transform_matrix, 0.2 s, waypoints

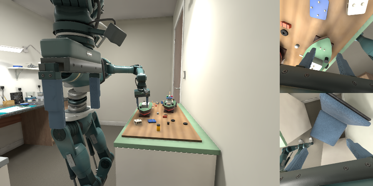R 355 -579 264, 0 0 -100, 0 -100 0, 110. L 401 130 116, 0 25 -97, -97 -22 -6, 59. Base. Camera 502 -806 330, -13 98 -13, 99 13 0
right matrix: 1.000 0.001 0.001 0.355 0.001 -1.000 -0.001 -0.579 0.001 0.001 -1.000 0.264; gripper: 0.110
left matrix: 0.224 -0.975 0.003 0.401 -0.943 -0.216 0.252 0.130 -0.244 -0.060 -0.968 0.116; gripper: 0.059
base: 0.000 0.000 0.000

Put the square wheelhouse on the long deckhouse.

left matrix: 0.501 -0.866 0.000 0.386 -0.865 -0.501 0.017 0.012 -0.015 -0.009 -1.000 0.083
